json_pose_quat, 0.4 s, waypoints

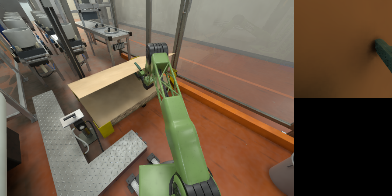R 1071 270 539, 67 57 47, 36 30 -88, 104. Base. Head -3 44. Camera 24 191 1089, 72 -4 -70, -5 -100 0
{"arm": {"position": [1.071, 0.270, 0.539], "rotation": [0.778, -0.468, 0.214, -0.362], "gripper": 0.104}, "base": [0.000, 0.000, 0.000], "head": [-0.053, 0.767]}

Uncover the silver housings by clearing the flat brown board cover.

{"arm": {"position": [1.091, 0.273, 0.533], "rotation": [0.819, -0.384, 0.188, -0.383]}, "head": [-0.052, 0.768]}
